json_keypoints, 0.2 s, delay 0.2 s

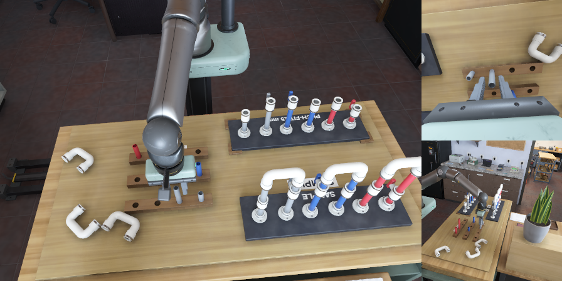R 693 -68 96, 0 0 -100, 0 -100 0, 30. Base. Camera 1077 13 803, -60 2 -80, 8 100 -4
{"arm": {"points": [692.7, -69.0, 216.3, 692.7, -43.4, 96.4, 692.9, -93.5, 96.2]}, "base": [0.0, 0.0, 0.000]}

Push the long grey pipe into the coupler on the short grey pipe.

{"arm": {"points": [693.1, -68.9, 216.3, 693.2, -58.3, 96.4, 693.3, -78.4, 96.3]}, "base": [0.0, -0.2, 0.000]}
